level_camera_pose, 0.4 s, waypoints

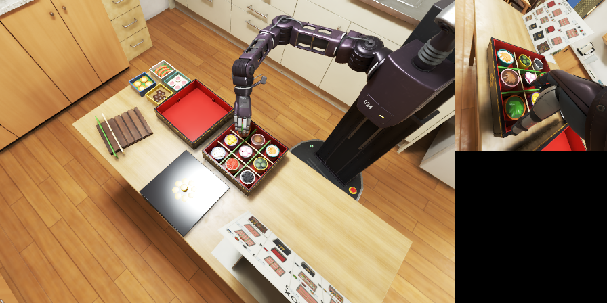R 81 782 540, 0 100 0, 4 0 -100, 81, tips 13 -11 103, 17 86 105, 3 89 105, -10 88 103, -23 83 88. Base. Camera 879, 1 89 46, 100 -2 0
R520695385500600500504500400081t500500500i500500500m500500500r500500500l500500500 B500500500

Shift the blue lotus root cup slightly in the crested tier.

R520695385499600499504499400080t500500499i500503498m500501500r500502500l499505497 B498488511
